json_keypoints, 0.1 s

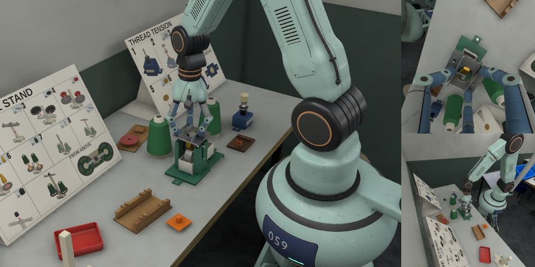R -4 -385 136, 0 1 -100, 23 -97 -1, 53, tips 0 -36 149, 30 16 147, -29 16 146. Base. Camera 806 410 808, -63 -58 -52, -69 72 3
{"arm": {"points": [-4.2, -386.1, 256.1, -12.2, -349.3, 136.5, 4.3, -420.0, 135.6], "thumb": [0.0, -36.4, 148.7], "index": [29.5, 15.9, 146.6], "middle": [-28.7, 16.3, 146.4]}, "base": [0.0, 0.0, 0.000]}

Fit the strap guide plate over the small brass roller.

{"arm": {"points": [-4.2, -386.3, 251.7, -10.6, -356.4, 132.1, 2.7, -413.1, 131.4], "thumb": [0.0, -23.9, 145.8], "index": [24.2, 7.2, 144.2], "middle": [-24.1, 7.6, 144.0]}}
